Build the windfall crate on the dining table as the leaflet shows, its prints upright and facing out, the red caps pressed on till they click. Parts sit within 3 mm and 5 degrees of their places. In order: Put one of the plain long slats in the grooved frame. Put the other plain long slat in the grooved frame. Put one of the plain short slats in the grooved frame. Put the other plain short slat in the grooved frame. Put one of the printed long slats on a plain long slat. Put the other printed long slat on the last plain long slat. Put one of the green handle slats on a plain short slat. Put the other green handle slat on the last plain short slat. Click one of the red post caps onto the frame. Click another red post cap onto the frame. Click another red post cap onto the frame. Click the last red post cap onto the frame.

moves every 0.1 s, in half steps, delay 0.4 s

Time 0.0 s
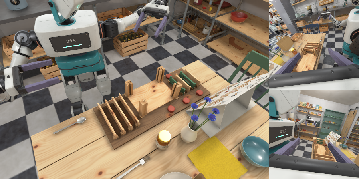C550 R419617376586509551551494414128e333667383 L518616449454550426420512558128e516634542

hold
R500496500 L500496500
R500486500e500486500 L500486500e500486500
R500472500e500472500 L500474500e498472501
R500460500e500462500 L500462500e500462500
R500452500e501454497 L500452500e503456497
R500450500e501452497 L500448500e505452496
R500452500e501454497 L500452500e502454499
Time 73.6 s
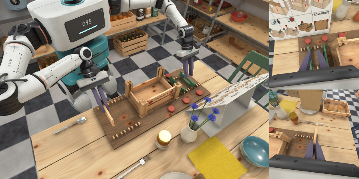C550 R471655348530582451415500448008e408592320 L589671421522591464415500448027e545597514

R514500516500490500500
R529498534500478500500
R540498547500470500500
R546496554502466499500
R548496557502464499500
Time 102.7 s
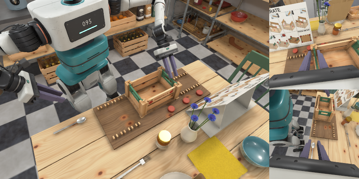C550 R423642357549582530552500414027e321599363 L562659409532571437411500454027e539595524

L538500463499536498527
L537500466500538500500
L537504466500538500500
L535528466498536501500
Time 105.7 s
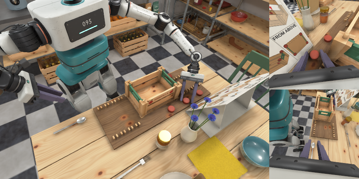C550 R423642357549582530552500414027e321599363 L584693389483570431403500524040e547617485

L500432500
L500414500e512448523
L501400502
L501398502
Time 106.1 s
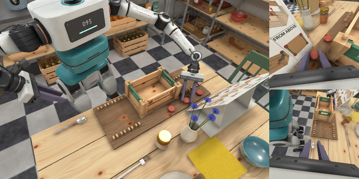C550 R423642357549582530552500414027e321599363 L584691389483570431403500524040e547616486

L500416500
L499438498
L500468500
L500490500
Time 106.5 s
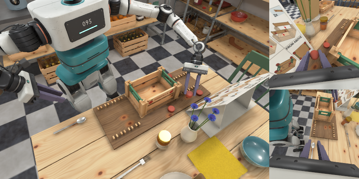C550 R423642357549582530552500414027e321599363 L584673389484570431403500523040e549606492

L499500498500500500500
L499500498
hold
L496500499
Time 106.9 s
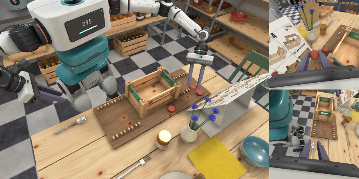C550 R423642357549582530552500414027e321599363 L584659389483571431403500524040e550600494

L469498492
L440496481
L418494472
L404494468
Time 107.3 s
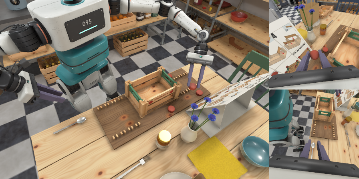C550 R423642357549582530552500414027e321599363 L584659389483571431403500524040e550600494

L398494468
L397494466e502480495
L397494466
L399494466
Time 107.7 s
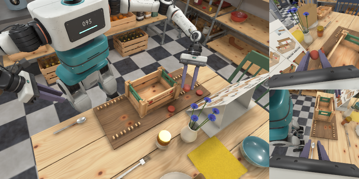C550 R423642357549582530552500414027e321599363 L573659385484571431403500524040e550598497

L397494466
L397494466
L399494466
L404496468
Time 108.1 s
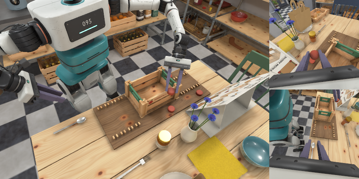C550 R423642357549582530552500414027e321598363 L550657378484571431403500524040e550594497

L428506477e501494455
L455516486
L478514493
hold
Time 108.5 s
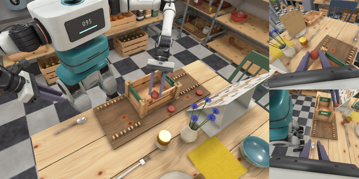C550 R423642357549582530552500414027e321598363 L527656370483571431403500524040e551591489

hold
hold
hold
L502504499
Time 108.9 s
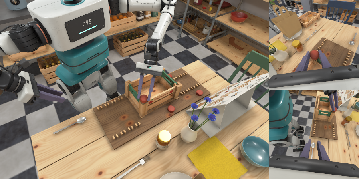C550 R423642357549582530552500414027e321599363 L516658367483571431403500524040e551591482

L502510499
L500514500
L500514500
L500514500
L500514500
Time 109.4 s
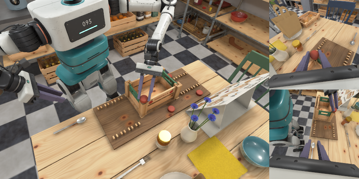C550 R423642357549582530552500414027e321599363 L516659366483571431403500524040e551591482

L500512500
L501516502
L501520502
L501522502
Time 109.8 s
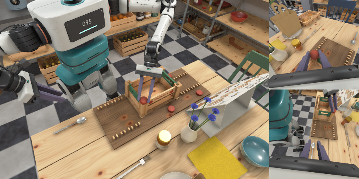C550 R423642357549582530552500414027e321599363 L516662366483570431403500524040e551593481

L503522501
hold
L503514501
L501506502
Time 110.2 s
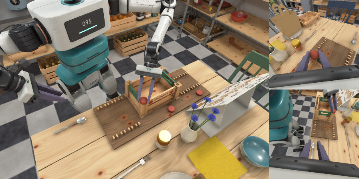C550 R423642357549582530552500414027e321599363 L516662366483569430403500524040e551594482

L500500500
L500496500
L500494500
hold
hold
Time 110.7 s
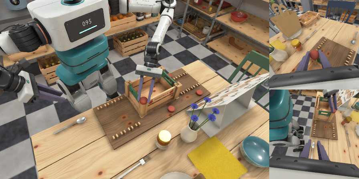C550 R423642357549582530552500414027e321599363 L516662366483570430403500524040e551594482

L502498499
L500500500500500500514
L500500500
hold
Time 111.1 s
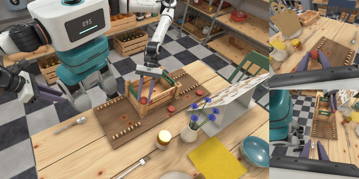C550 R423642357549582530552500414027e321599363 L516662367483571431403500524040e551594481

hold
hold
hold
hold
L503474503500498500500e502480506
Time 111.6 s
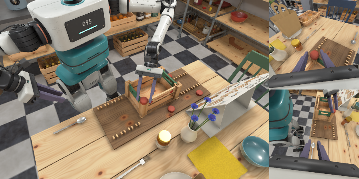C550 R423642357549582530552500414027e321599363 L516662366483571431403500524054e551593481

L515448507500494500500
L546456518500486500500
L578482530500476500500
L597500536500470500500
L601510539500468500500e494504549
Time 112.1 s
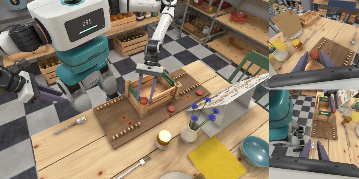C550 R423642357549582530552500414027e321598363 L517658367484571431403500523054e551592482

L601514539500468500500e494504542
L601514539500468500500e493506541
L601516541500468500500e494508536
L599518541502468499500e494506530
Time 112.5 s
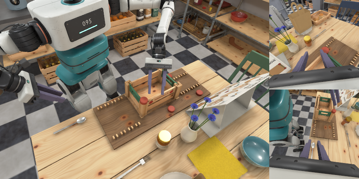C550 R423642357549582530552500414027e321598363 L535654373497571429400500504054e551590492

L599514541502466499500
L599512541499466498500
L599514541499468498500
L602516542500468500500
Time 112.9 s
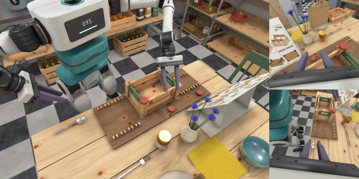C550 R423642357549582530552500414027e321598363 L557658382514571431402499480054e549591501

L599514541500468500500e498502507
L598514542500468500500
L598518542499468498500
L593528541501470497500
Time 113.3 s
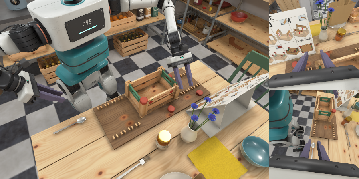C550 R423642357549582530552500414027e321599363 L579661391530571436410500457054e548593506

L576548535502474499500
L555566525500480500500e506520475
L533568514
L512554504
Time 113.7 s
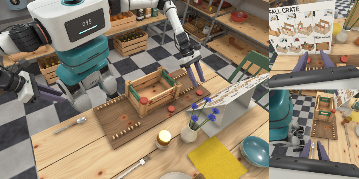C550 R423642357549582530552500414027e321599363 L600665400545571445423500437054e548595506

L501530502
L497510499
hold
L500500500500498500500
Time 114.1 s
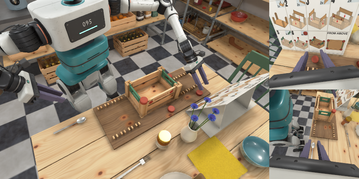C550 R423642357549582530552500414027e321599363 L611678405550571451430500428054e549599501

hold
hold
L501518502
L501538504
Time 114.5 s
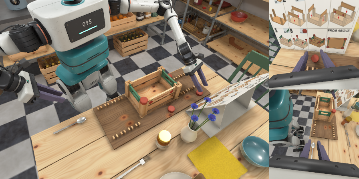C550 R423642357549582530552500414027e321599363 L611681405551571451430500428054e549601500

L501548504
L500546500
L500536500
L500524500
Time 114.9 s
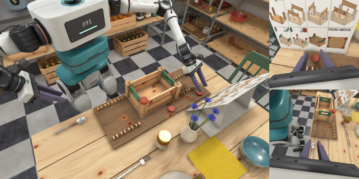C550 R423642357549582530552500414027e321599363 L611683405551571451431500428054e549602500

hold
hold
L501500502
L501500502500500500460
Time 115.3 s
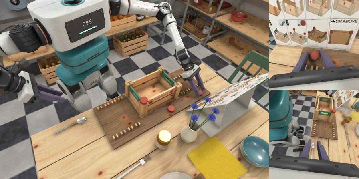C550 R423642357549582530552500414027e321599363 L611692405551571451431500428054e548607498

L500500500500500500460
L500500500500500500460
L500500500500500500460
L500500500500500500490
L500500500500500500490
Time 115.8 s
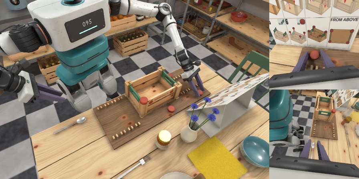C550 R423642357549582530552500414027e321599363 L611693406551571451431500428054e548608497

L500498500500500500490
L500482500
L500462500
L500446500e503462514
L500436500
L500440500
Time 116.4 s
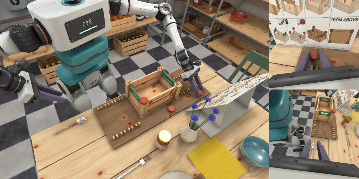C550 R423642357549582530552500414027e321599363 L611693406551571451431500428040e548608498

L498454501
L499474498
hold
hold
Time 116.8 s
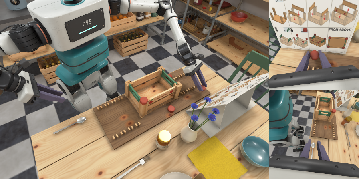C550 R423642357549582530552500414027e321599363 L611680405551570451431500428040e549601500

hold
L484474497
L464452494
L435448489
L411460483
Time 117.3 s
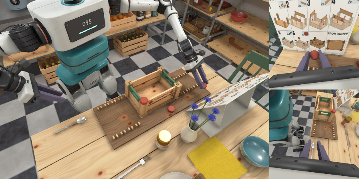C550 R423642357549582530552500414027e321599363 L611676405551571451431500428040e549599502

L401462478e499488504
L399464478
L398464481
L402468481
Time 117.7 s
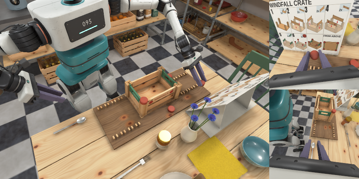C550 R423642357549582530552500414027e321599363 L603668404551571451431500428040e548597506

L424486484
L451504488
L476510493
hold
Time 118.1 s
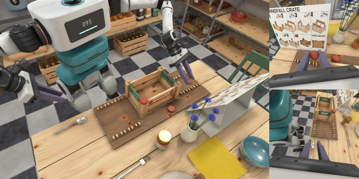C550 R423642357549582530552500414027e321599363 L578658399551570451431500428040e548595505

hold
hold
hold
L501504502
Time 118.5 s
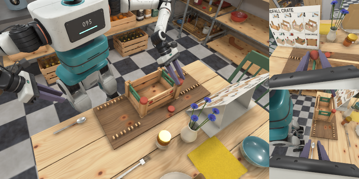C550 R423642357549582530552500414027e321599363 L569658397551571451431500428040e549596503

L501508502502500499500
L501514502
L500516500
L500514500
L500512500
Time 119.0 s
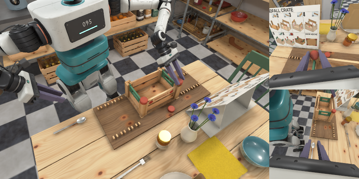C550 R423642357549582530552500414027e321599363 L569659398551571451431500428040e549596503

L500512500
L500516500
L500520500
L500524500e501502497
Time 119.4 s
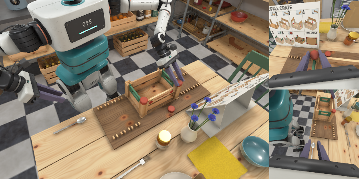C550 R423642357549582530552500414027e321599363 L569662398551571451431500428040e549597502

Le502498493
L501518502
L501510502
L500500500
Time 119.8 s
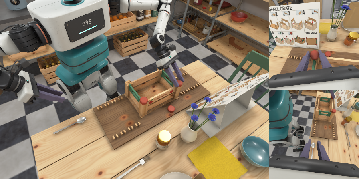C550 R423642357549582530552500414027e321599363 L569662398552570451431501428040e549598502

R502500499 L500494500
L500490500
hold
hold
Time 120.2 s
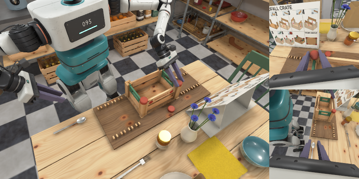C550 R423642357549582530552500414027e321599363 L569663398552570451431500428040e549597502

hold
hold
L502496499
L502498499497500499514
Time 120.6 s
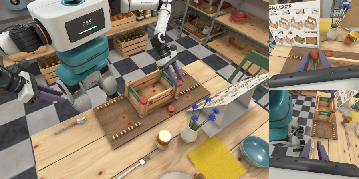C550 R423642357549582530552500414027e321599363 L569662398551571452431501428040e549596502

hold
L501498502
hold
hold
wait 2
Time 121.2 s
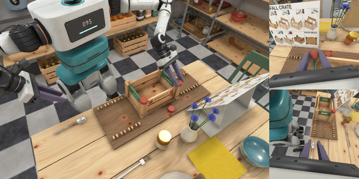C550 R423642357549582530552500414027e321599363 L569662398551571451431500428040e549597502

hold
hold
L500470500
L499438498503502501500
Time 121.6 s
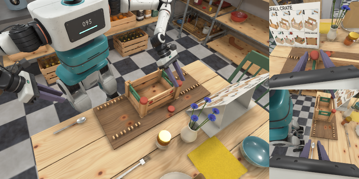C550 R423642357549582530552500414027e321599363 L569662398551570451431500428054e549597502

L497428491508510504500
L493438481512518504500
Re502500499 L491474475517524505500e503470480
L488512472519528506500
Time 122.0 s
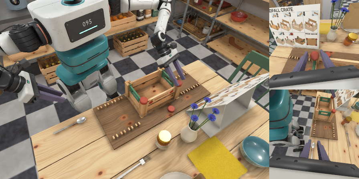C550 R423642357549582530552500414027e321599363 L569655398551571451430500428054e549594503

L488534472520530508500
L488540472520530508500
L489542474519530506500
L487542475519532506500
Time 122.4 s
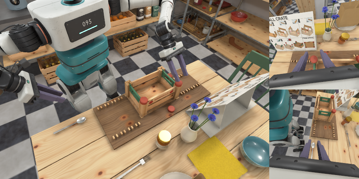C550 R423642357549582530552500414027e321599363 L567648394542577452421505439054e549589501

L487540475520532508500
L489540474520530508500
L489540474519530506500
L489540476519530506500
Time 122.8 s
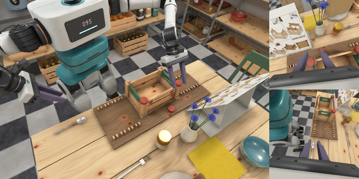C550 R423642357549582530552500414027e321599363 L565657388526586456409508460054e551589493

L489540476519530506500
L489538476519530506500
L492538477519530506500
L492540477517530507500
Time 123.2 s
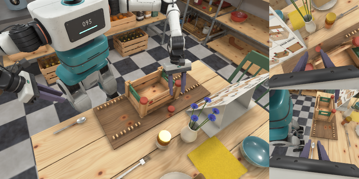C550 R423642357549582530552500414027e321599363 L562666382512593465402507484054e551590481

L492546484512522504500
L495546493507512502500
L499530498
hold
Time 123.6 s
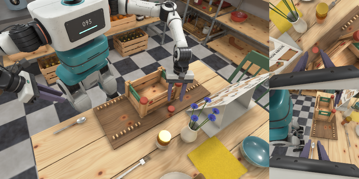C550 R423642357549582530552500414027e321599363 L560674377501598478400502507054e549594467

hold
hold
hold
L501518502
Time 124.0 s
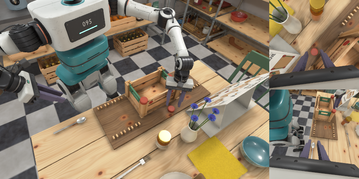C550 R423642357549582530552500414027e321599363 L559682375497598483401500516054e547599458

L501538502
L501548502
L502546499
L500536500
L500524500
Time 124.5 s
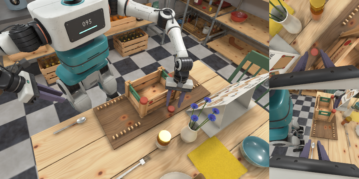C550 R423642357549582530552500414027e321599363 L559685375497598483401500515054e547599458

L500512500
hold
hold
L501500502500500500460
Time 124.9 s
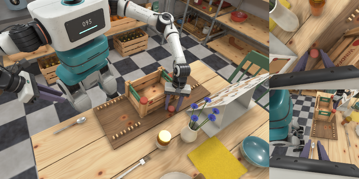C550 R423642357549582530552500414027e321599363 L559694375497598483401500515054e545604457

L500500500500500500460
L500500500500500500460
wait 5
L500500500500500500460
L500500500500500500490
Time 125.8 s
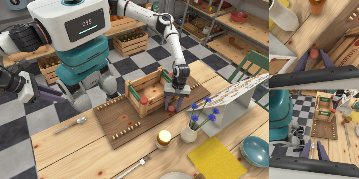C550 R423642357549582530552500414027e321599363 L559695375497598483401500515054e545605457

L500496500500500500490
L500478500500500500490
L500456500e507470502
L500432500
L500414500
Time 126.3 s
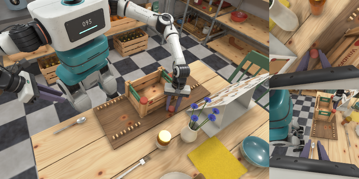C550 R423642357549582530552500414027e321599363 L559695375497598483401500515040e545605457

L500402500
L500398500
L498414501
L500438500
